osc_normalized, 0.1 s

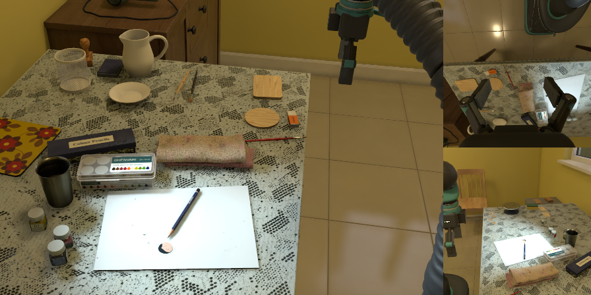R 298 -300 230, 0 0 -100, 0 100 0, 96. Camera 392 655 732, 13 -79 -60, -99 -17 1

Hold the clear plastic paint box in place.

[0.000, -0.001, -0.001, 0.000, 0.000, 0.000, -1.00]
